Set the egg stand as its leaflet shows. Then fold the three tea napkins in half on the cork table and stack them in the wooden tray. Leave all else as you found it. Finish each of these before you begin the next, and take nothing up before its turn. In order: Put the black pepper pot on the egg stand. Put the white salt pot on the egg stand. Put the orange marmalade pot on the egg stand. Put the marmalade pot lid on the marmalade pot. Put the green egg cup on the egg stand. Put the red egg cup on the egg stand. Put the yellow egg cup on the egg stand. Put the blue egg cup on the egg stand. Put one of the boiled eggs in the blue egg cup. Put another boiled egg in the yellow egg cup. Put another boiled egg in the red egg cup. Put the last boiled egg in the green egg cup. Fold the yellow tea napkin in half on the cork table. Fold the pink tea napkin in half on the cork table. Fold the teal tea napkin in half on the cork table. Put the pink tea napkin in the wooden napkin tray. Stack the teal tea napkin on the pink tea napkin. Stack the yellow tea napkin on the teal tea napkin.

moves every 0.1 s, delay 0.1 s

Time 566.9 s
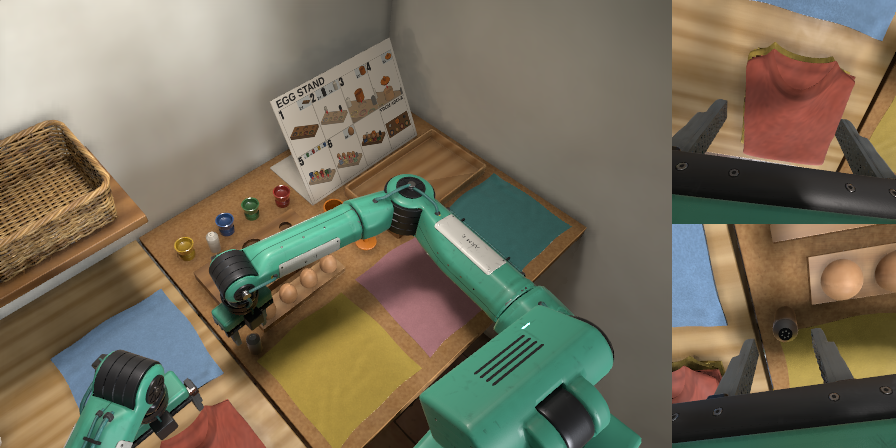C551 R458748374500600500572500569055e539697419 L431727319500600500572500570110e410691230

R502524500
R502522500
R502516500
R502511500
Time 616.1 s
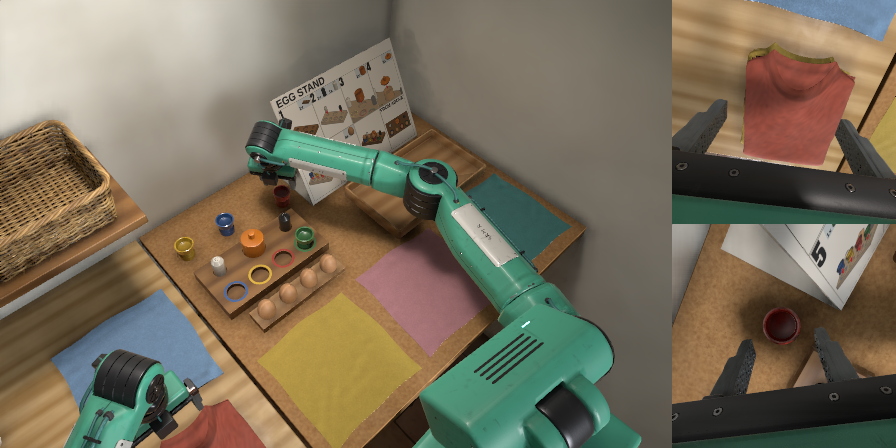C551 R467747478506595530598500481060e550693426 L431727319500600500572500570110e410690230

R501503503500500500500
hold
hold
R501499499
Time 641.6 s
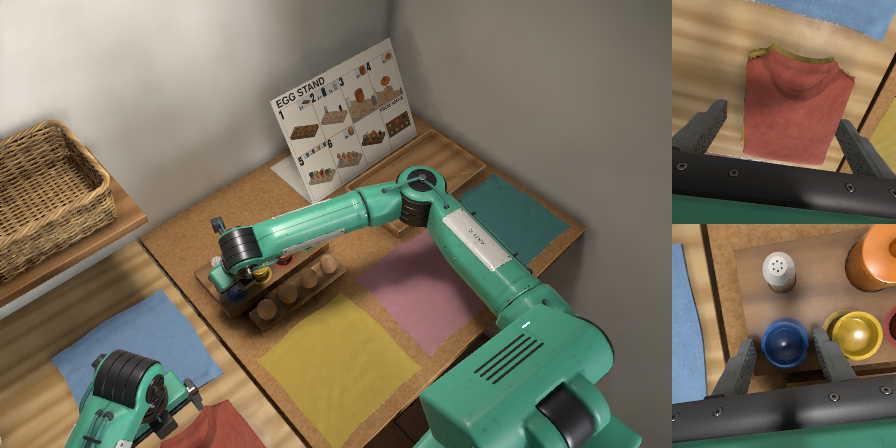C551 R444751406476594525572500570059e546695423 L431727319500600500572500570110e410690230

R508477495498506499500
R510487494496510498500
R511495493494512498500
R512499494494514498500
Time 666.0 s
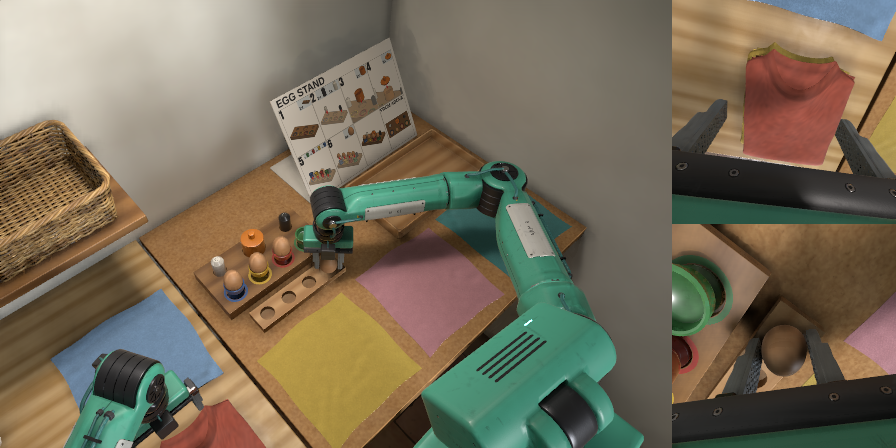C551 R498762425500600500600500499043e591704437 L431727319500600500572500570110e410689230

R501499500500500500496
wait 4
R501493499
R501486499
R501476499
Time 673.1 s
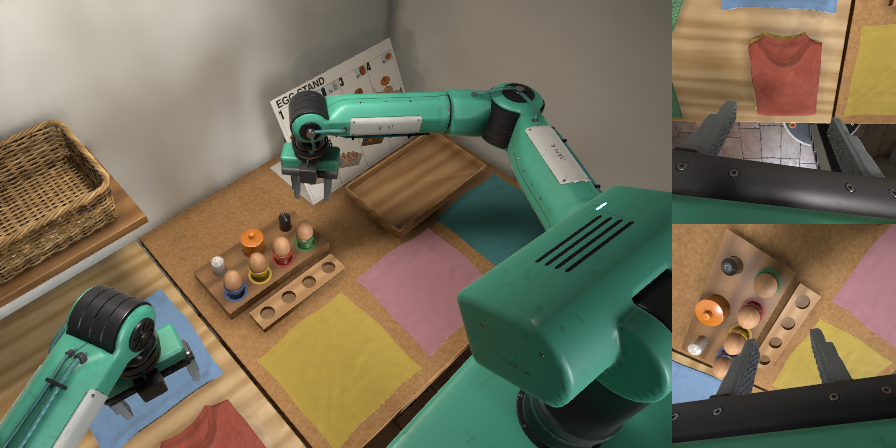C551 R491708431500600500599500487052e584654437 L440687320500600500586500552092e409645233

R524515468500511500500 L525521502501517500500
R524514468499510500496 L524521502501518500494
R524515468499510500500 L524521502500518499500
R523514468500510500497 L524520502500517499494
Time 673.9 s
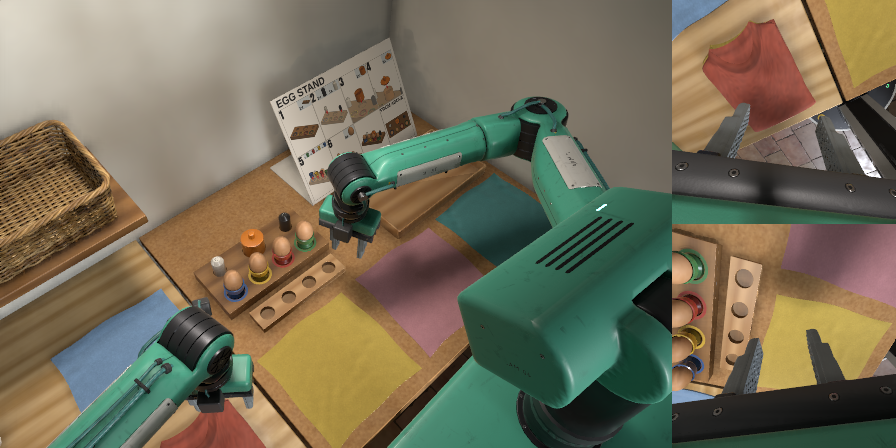C551 R510720406500600501591500459045e598662437 L459706323500600500600500503067e408653246

R523515468500510500500 L524520502500518500500
R523514468500510500497e505508498 L523521502501518500494
R523514468500510500500 L523521503501517499500
R522515468500510500500 L524521502500517499494
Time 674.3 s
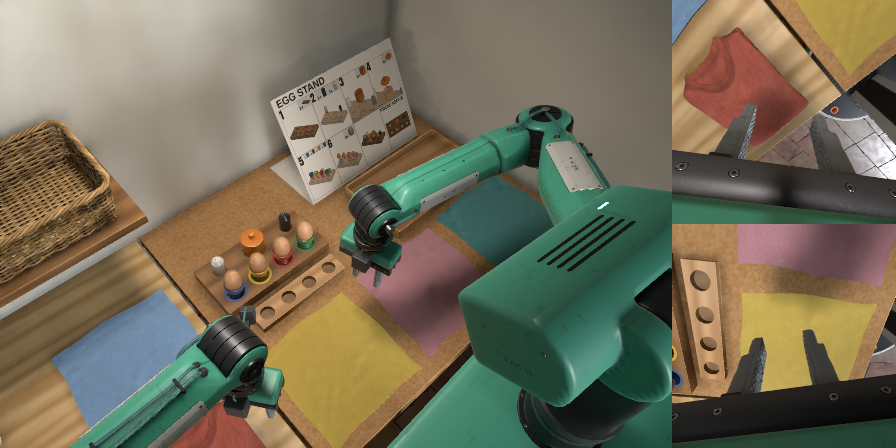C551 R521727391500600501583500444038e602667436 L470716325500600500597500475055e409660256

R522516469499509500500 L524521502500517500500
R521517471499508499497 L524521502500517500494
R519519473500507499500 L524521502500517500500
R517520475500506500500 L524522502500517500494
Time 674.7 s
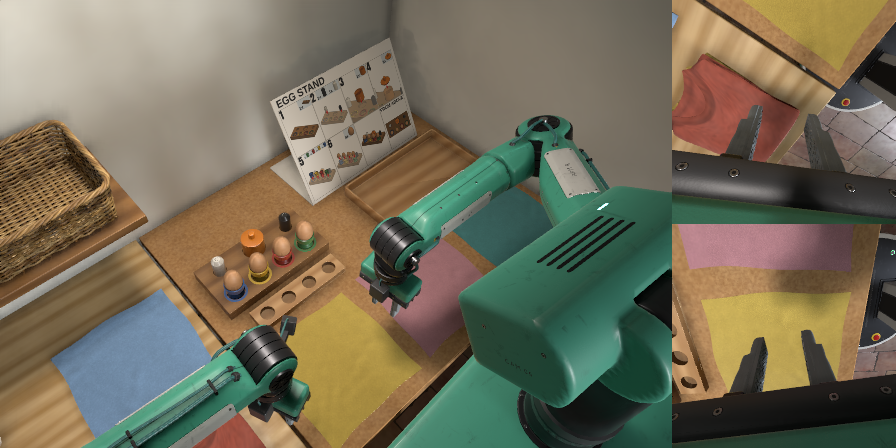C551 R529734380500600500575500434035e604671435 L479724326500600500589500454043e410665264

R516521478500504500500 L526525502501517500500e508515524
R514521480500503500500 L527528502501515500500e511518525
R512522482500502500500 L527531501500511500500e512522523
R511522484 L526532500500508499497e514524520
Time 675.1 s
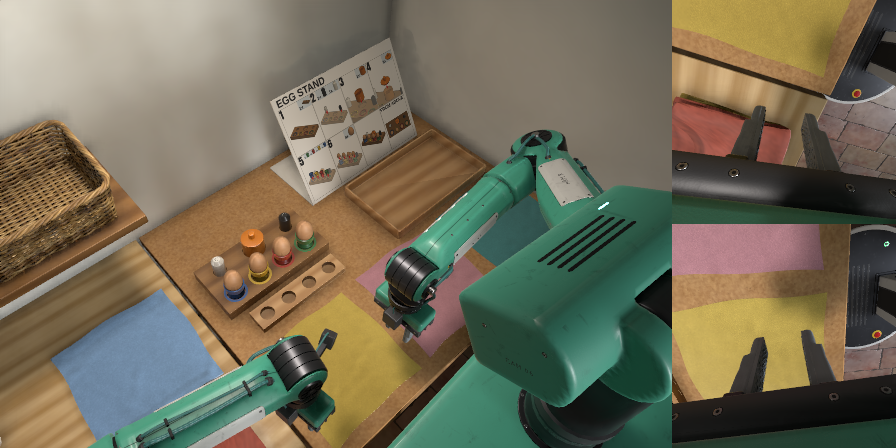C551 R536743371501600500571500429035e604679433 L489735327500600500575500434037e414672274

R510521486500501500500 L524530500500505499500
R508518488 L521527500
R506515491 L518523499501501500500
R505512493 L514519499
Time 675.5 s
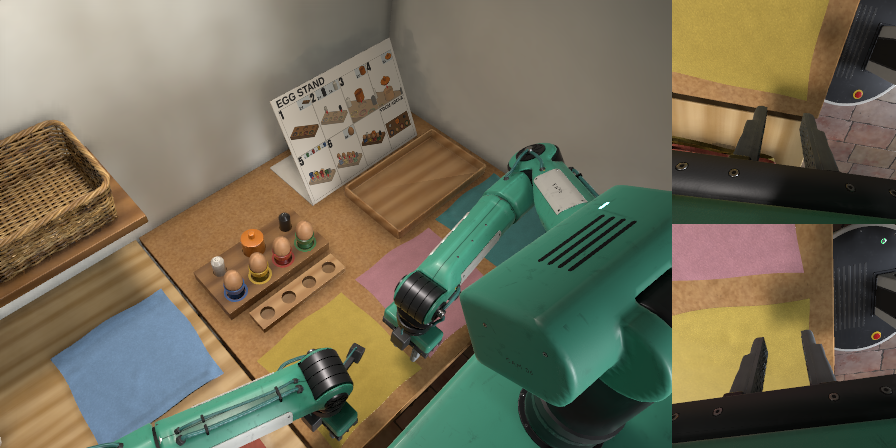C551 R540752365501600500570500428035e604685430 L499748328501600499570499429034e420682282

R504508494 L509512499
R502505496 L505507499
L503503499
hold
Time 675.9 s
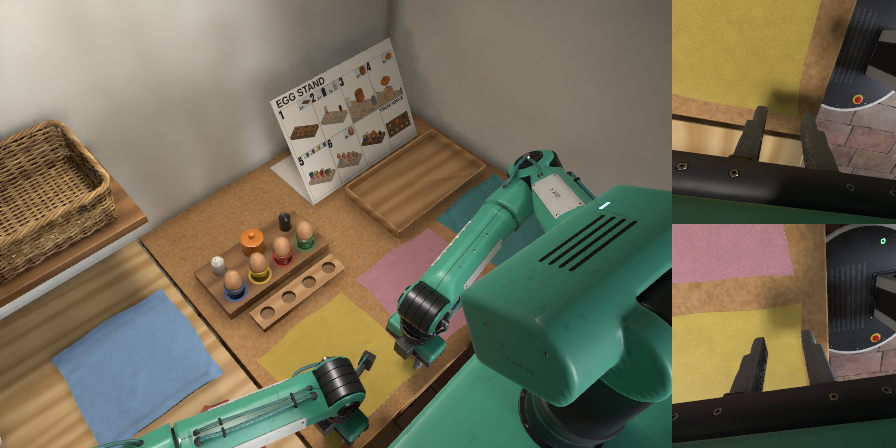C551 R542756363501600500570500428035e605688429 L504755328500600500570500428034e423687284

hold
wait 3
R499500498 L499499498
hold
hold
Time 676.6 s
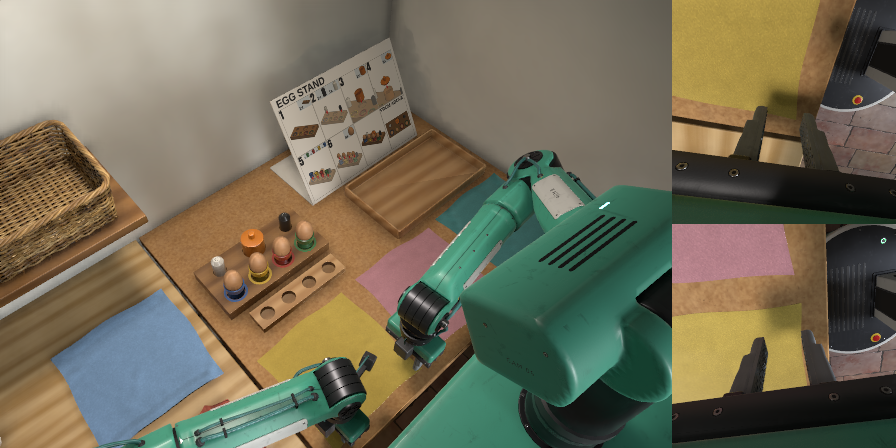C551 R541756363501600500570500428035e605688429 L504755328500600500570500428034e423688284

L500500499
hold
R501500500 L500501499
R501504500 L500504499
R501508499 L501508499
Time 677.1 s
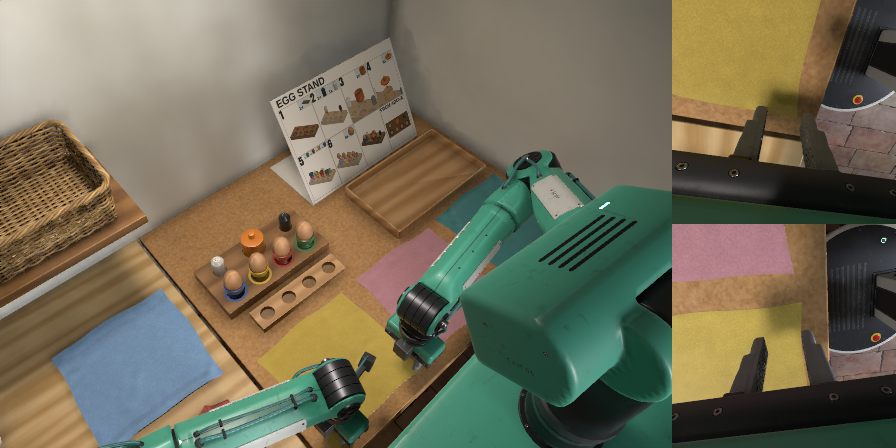C551 R541756363501600500570500428035e604688429 L503755328500600500570500428034e423688284

R501510499 L501510499
R501511499 L501511499
R501511499 L500511499
R500511499 L500511499
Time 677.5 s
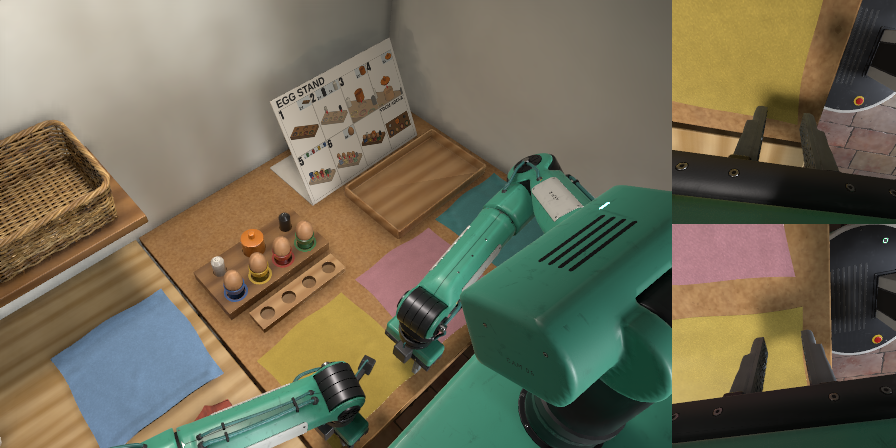C551 R542760363501600500570500428035e605690428 L503759328500600500570500428034e424690284

R500511500e499501500 L500511499
R501510500 L500511500
R500508500 L501509500
R501506499 L501506499
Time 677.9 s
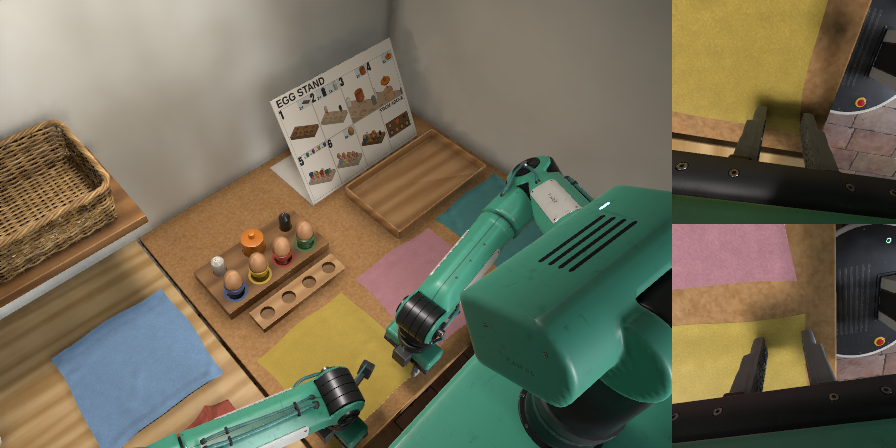C551 R542765363501600501570500428035e605691428 L503764328500600500570500428034e424692283

R501503499 L501503499
L500501499
hold
hold
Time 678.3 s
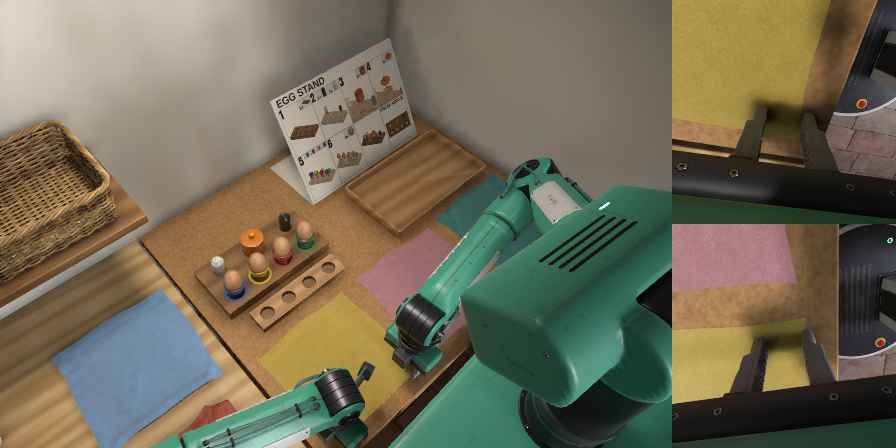C551 R542767363501600500570500428035e605692427 L504766328500600500570500428034e425693283

R500501499 L500501499
L500503499
R500502499 L499504500
R500503499 L499505500
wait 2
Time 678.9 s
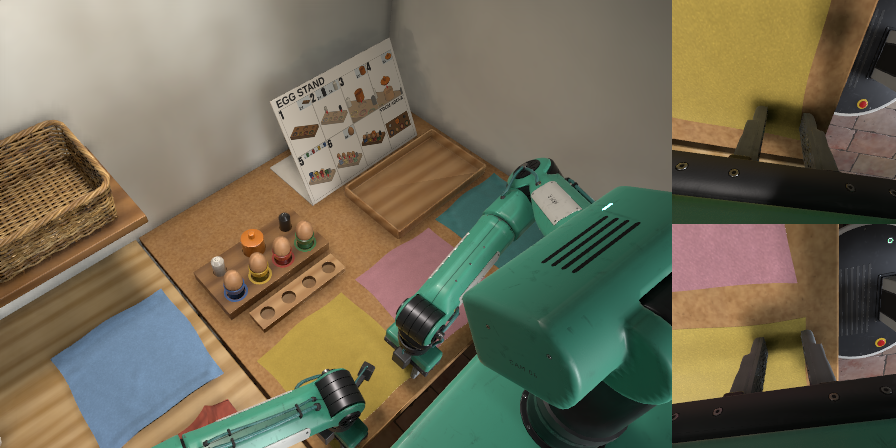C551 R542767363501600500570500428035e605692427 L504766328500600500570500428034e425693283

R500503499500500500493 L499504500499500500495
R500502499500500500490 L499503500499500500490
L499503500500500499490
R500502500500500501495 L501503498500500499495
L501503498
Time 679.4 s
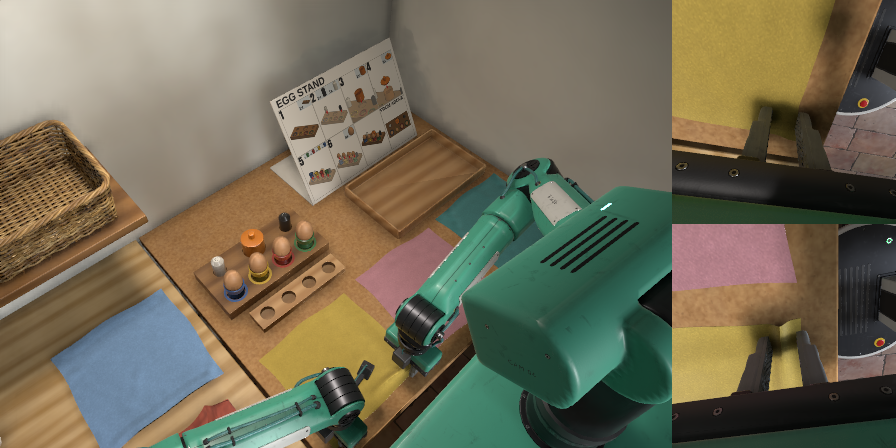C551 R542767363501600500570499428026e605692427 L503766329500600500570500428024e425693283

hold
R500502500500500500495 L501503498499500499495
hold
hold
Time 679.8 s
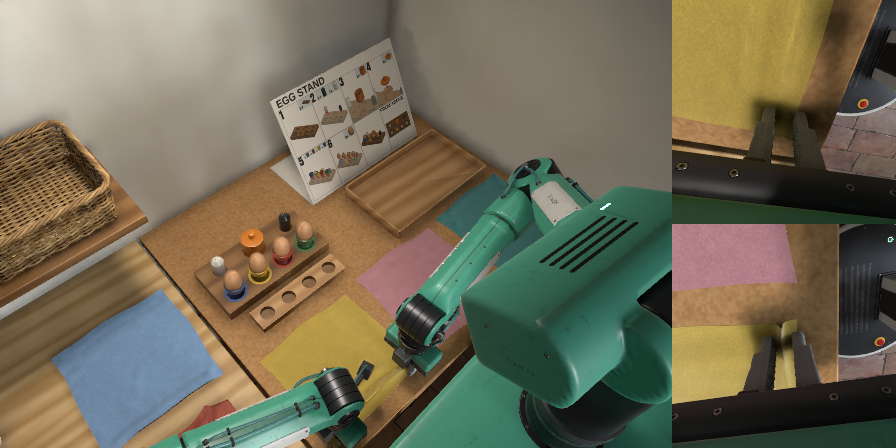C551 R542767363500600500570500429018e606692427 L503766329500600500570500428018e425693283

L501503498500500500500
R500502499501500500495 L501503498500500500495
hold
L501503498500500499493
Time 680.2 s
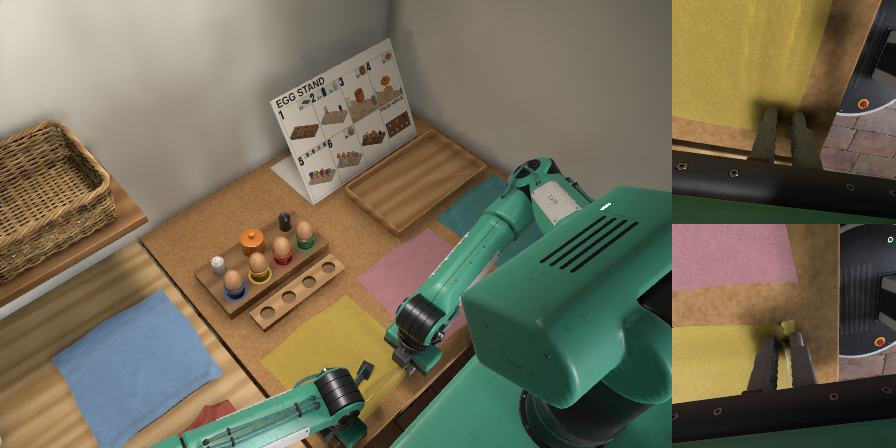C551 R542767363500600500570500429013e605692427 L503766329500600500570500428014e425693283

hold
R500502499500500500496 L500503498499500500503
hold
hold
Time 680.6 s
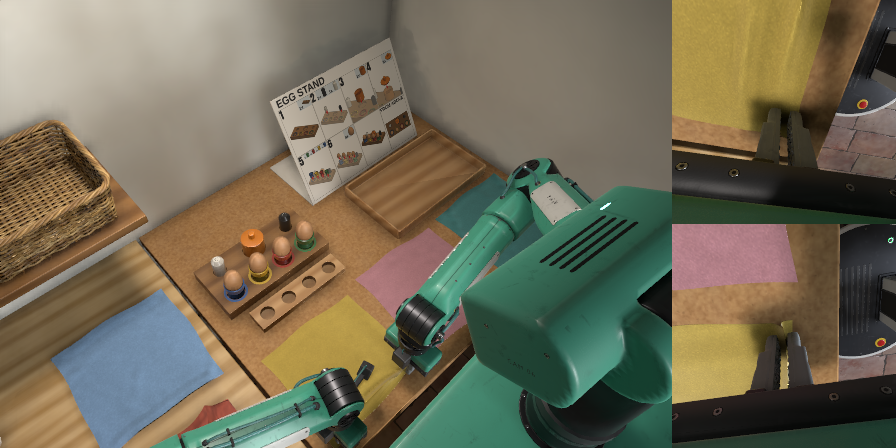C551 R542767363500600501570500429009e605692427 L503766329500600500569500428009e425693283

hold
R500502500500501500495 L500503498500500500495
hold
R501502499500500500500
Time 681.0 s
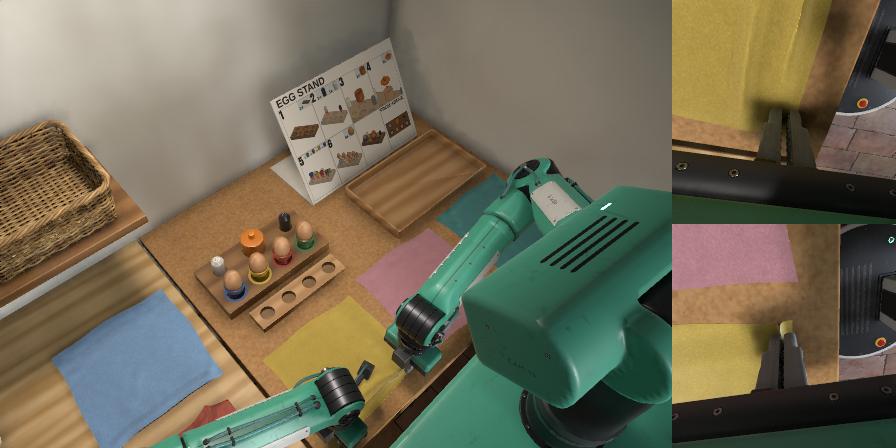C551 R542767363500600500570500428002e605692427 L503766329500600500569500428000e425693283

hold
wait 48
L500498498e498496502
L500493499500500500510
L500492501
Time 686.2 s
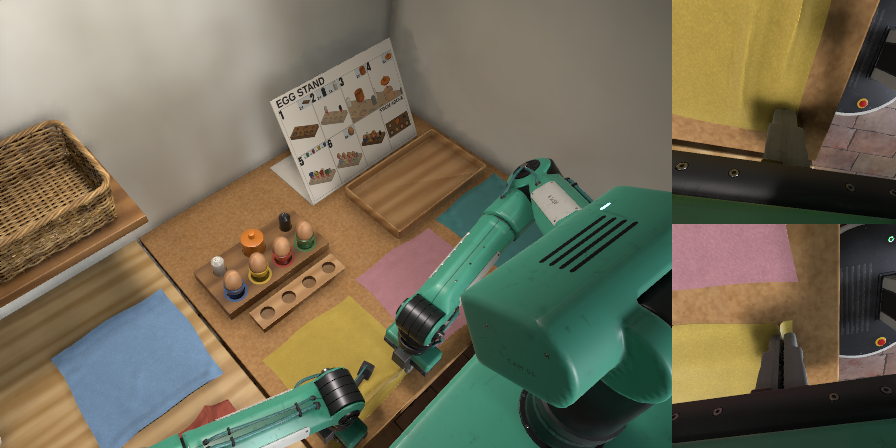C551 R542767363500600500570500428002e605692427 L503766328500600500569500428000e425692283

L499493502500500500524
L499496502
L499498502500500500513
L499499502
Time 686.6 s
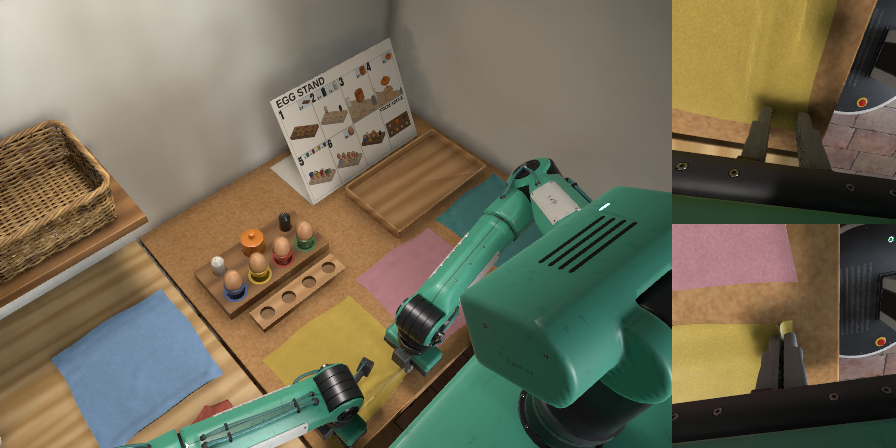C551 R542767363500600500570500428002e605692427 L503763329500600500569500428035e424691284

L499499503500500500506
L499499502
L499499501
hold
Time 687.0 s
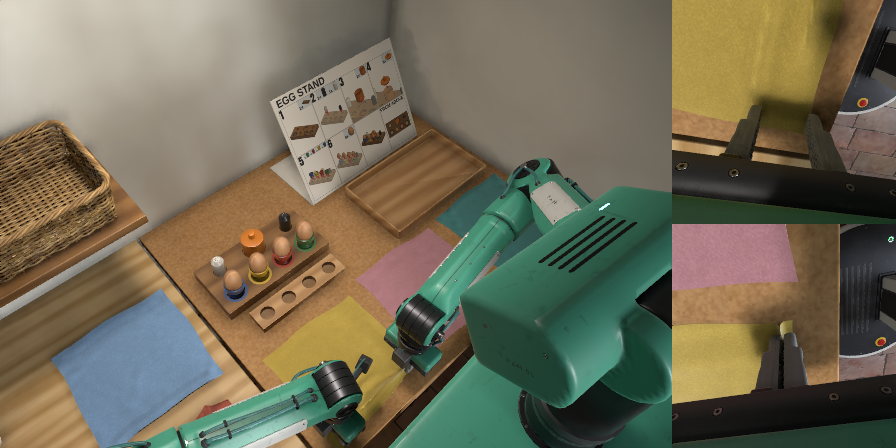C551 R542767363500600500570500428002e605692427 L502763331500600500569500428044e424690284

hold
hold
L501502499
L501505499
L501506499
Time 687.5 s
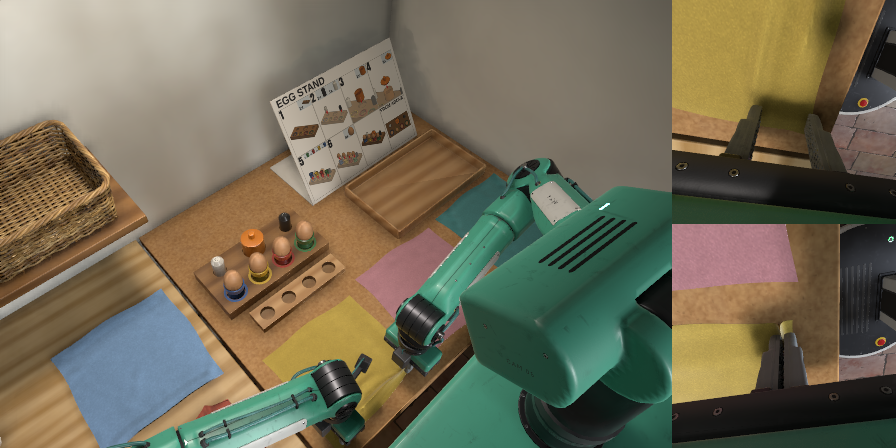C551 R542767363500600500570500428002e605692427 L502763331500600500569500428044e424690284

L501506499
L501505498
L501504498
L500502499
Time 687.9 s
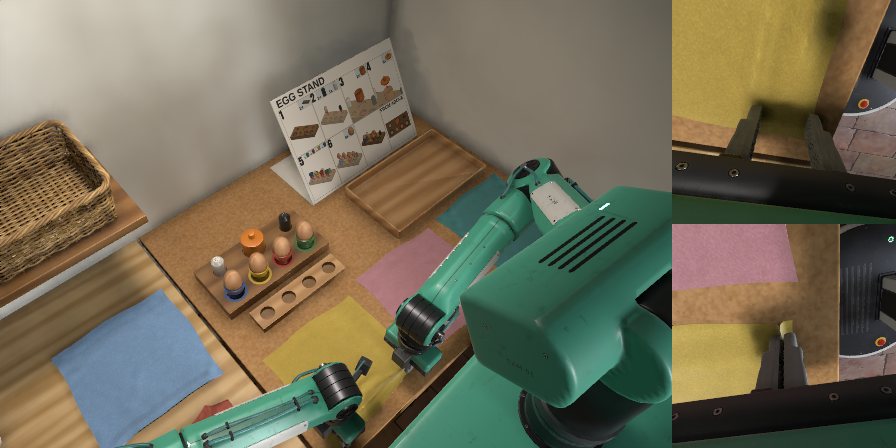C551 R542767363500600500570500428002e605692427 L502766331500600500569500428044e425692284

hold
L500502499500500499494
hold
hold
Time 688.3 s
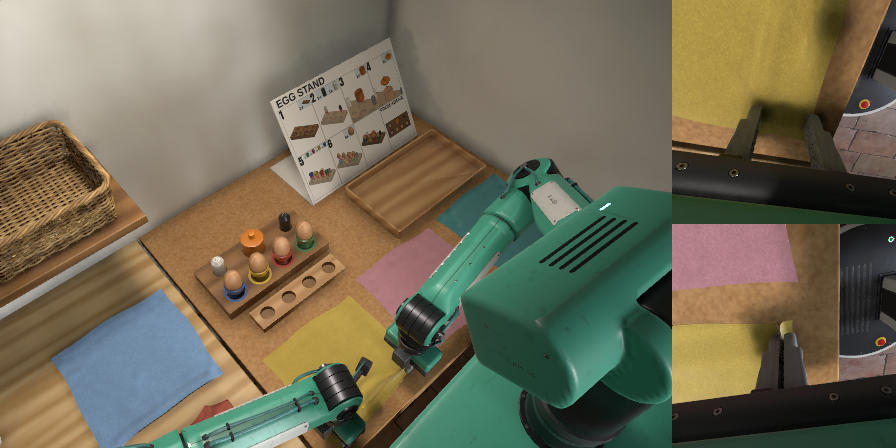C551 R542767363500600500570500428002e605692427 L502766331500600500569500428043e425692284

hold
L501502498499500500496
hold
hold
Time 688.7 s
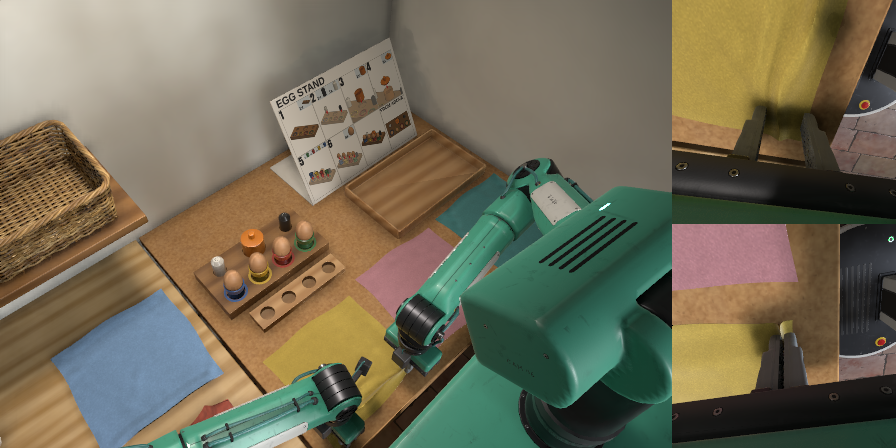C551 R542767363500600500570500428002e605692427 L502766331500600500569500428036e425692284

L501502498500500499495
hold
hold
L500502499499500500495
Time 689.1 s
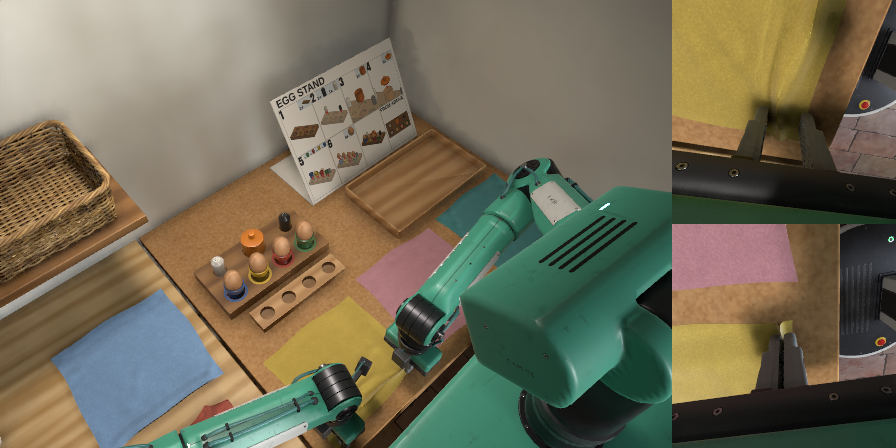C551 R542767363500600500570500428002e605692427 L502766331500600501569500428031e425692284

hold
hold
hold
L500502498500499499496
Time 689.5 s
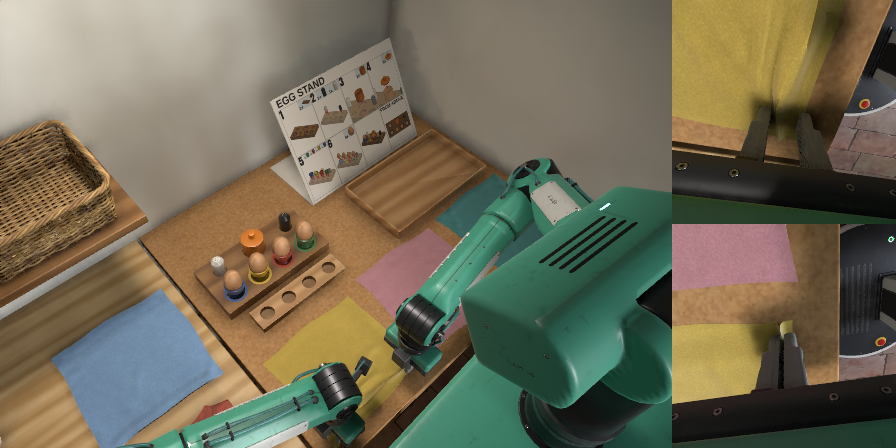C551 R542767363500600500570500428002e605692427 L502766331500600500569500428027e425692284

hold
L501502498500500500500
hold
L501502498499500500495
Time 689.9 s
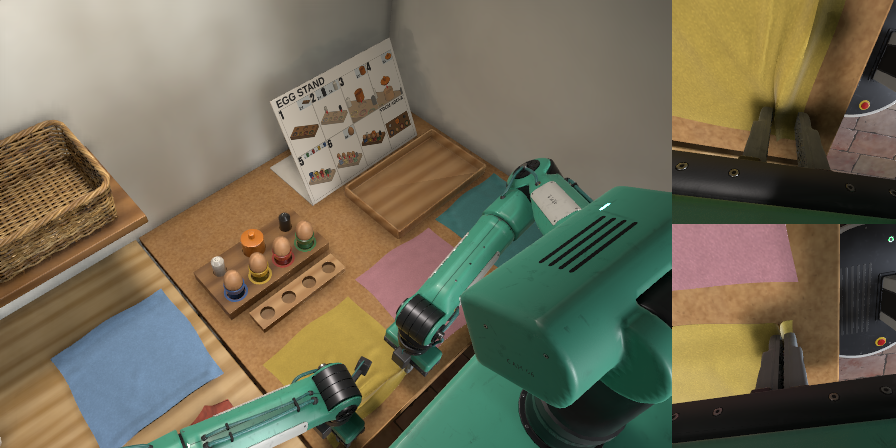C551 R542767363500600500570500428002e605692427 L502766331500600501570500428023e425692284

hold
L500502499
hold
L500502499500500499495
hold
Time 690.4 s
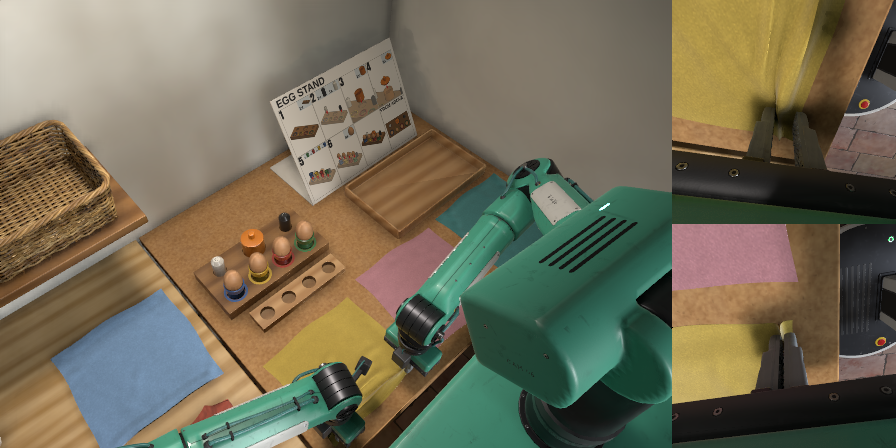C551 R542767363500600500570500428002e605692427 L502766331500600500570500428019e425692284

L500502498500500500500
hold
L500502498500500500496
hold
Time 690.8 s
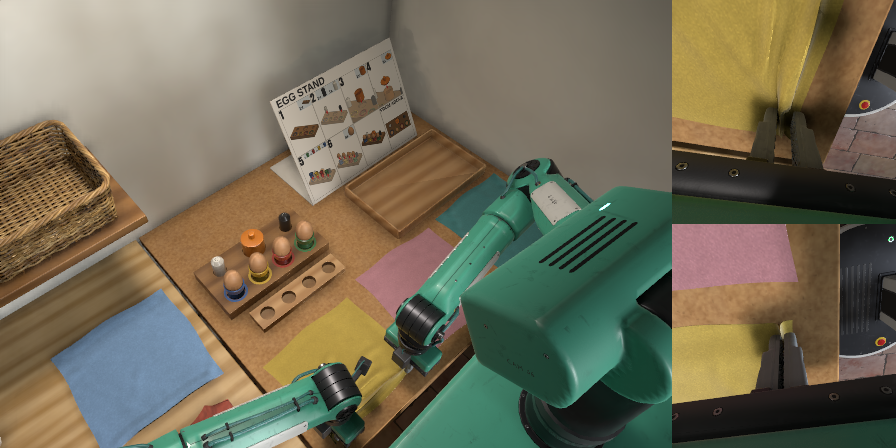C551 R542767363500600500570500428002e605692427 L502766331500600500570500428015e425692284

hold
L500502499
L500502499499500500497
L500502499499500500497
hold
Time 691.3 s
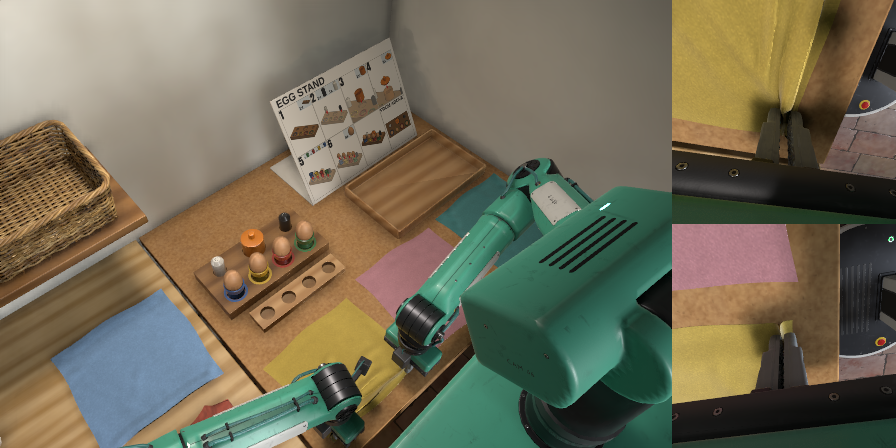C551 R542767363500600500570500428002e605692427 L502766331500600500569500428009e425692284

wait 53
R499497501 L499498500
R497492503 L497494502
R495489505 L496492504500500500495
R495489505 L495491504
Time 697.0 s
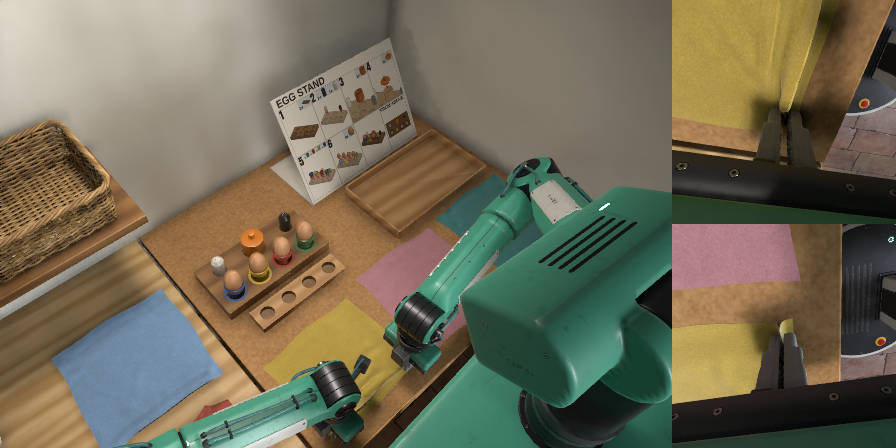C551 R541765364500600500570500428002e605691428 L501765332500600499569500428007e424691284

R494488506 L495490505
R493487507 L495490505
R492487508 L494490506
R492488509 L493489507
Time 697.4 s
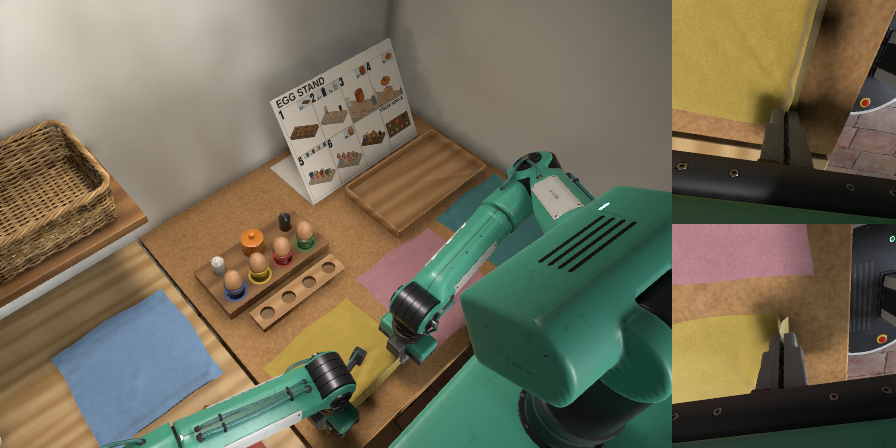C551 R538761367500600500570500428002e605688429 L499761334500600499569500428003e423688284

R491487510 L492489507
R491487509 L492490508
R490487510 L492490508
R490488510 L492490508
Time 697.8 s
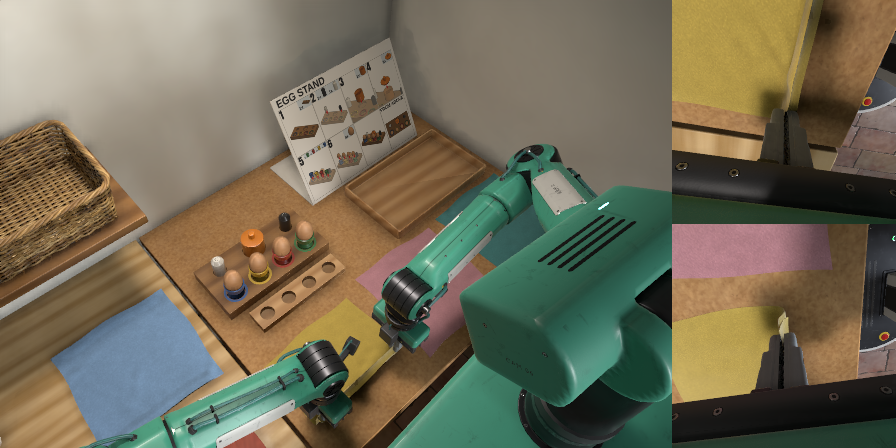C551 R534756371500600500570500428002e603685431 L496757337500600499569499428003e422685285

R490490511 L492491508e497490502
R489491511 L492493509e497490502
R489492511 L491494509
R489494511 L491496509
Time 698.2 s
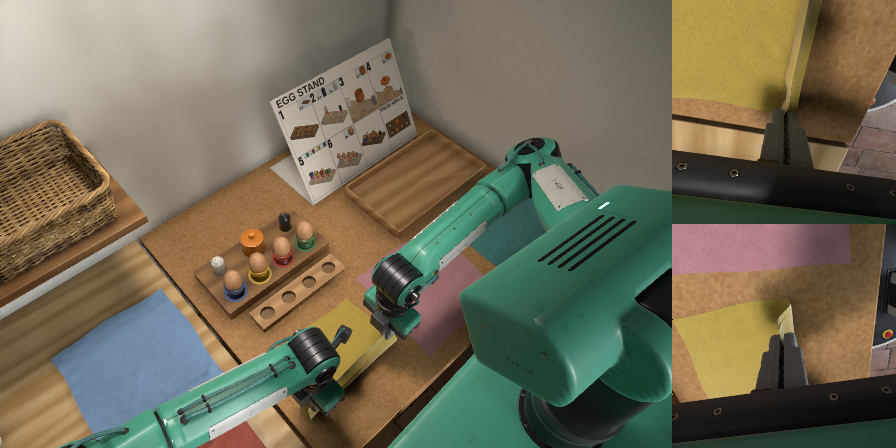C551 R530752376500600500570500428002e602681432 L492753341500600500569500428003e420681285

R489498511 L491498509
R489501511 L491501509
R489504511 L491503509
R490506511 L491505509
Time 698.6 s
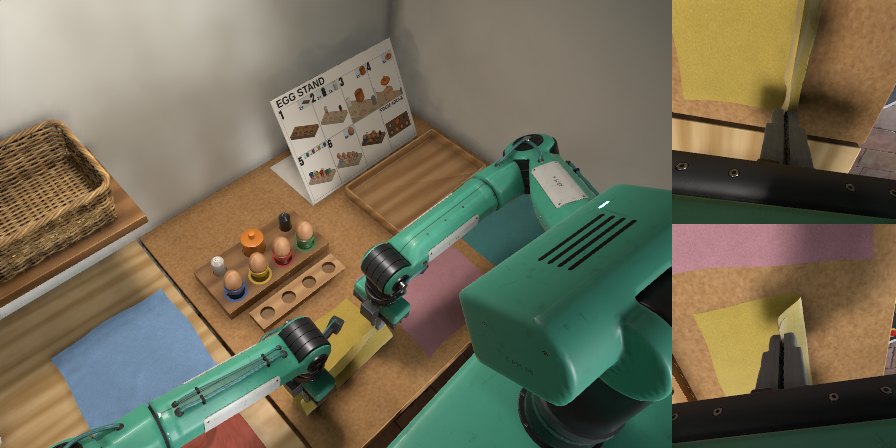C551 R525751381500600500570500428002e600680432 L489753345500600499569499428003e420680286

R490508511e493499501 L492506508
R490509511 L492507508
R490509510 L492508508
R490510510 L492508508
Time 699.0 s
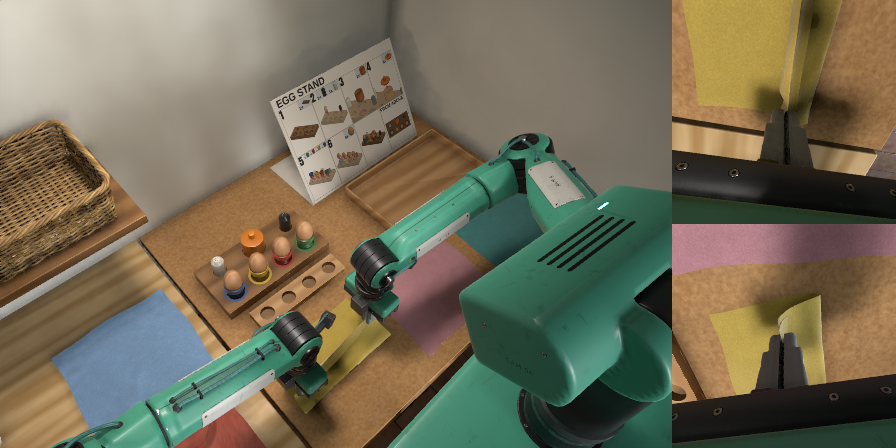C551 R520754386500600500570500428002e598680433 L485755349500600499569499428003e420680286

R491511509 L493509507
R491510509 L494509506
R492510508 L494509506
R493510507 L494508506
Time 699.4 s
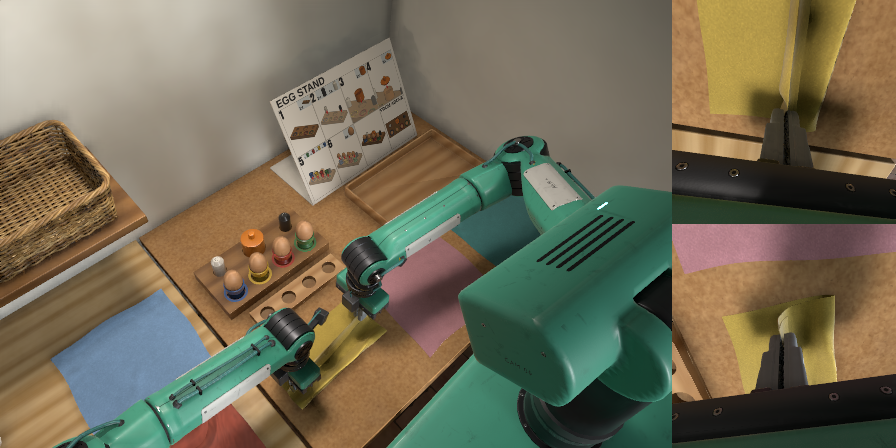C551 R516759390500600500570500428002e596681432 L481759353500600499569499428003e421681286

R494510507 L494508505
R494509506 L495507504
R495508505 L496506503
R496506504 L497505503
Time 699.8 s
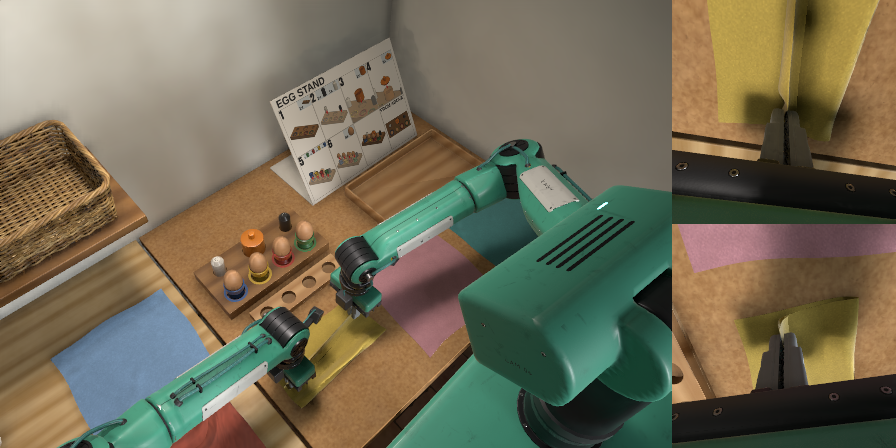C551 R513763393500600500570500428002e594683431 L479763355500600499569499428003e422683287

R498503502
R499501500
L499502499
hold
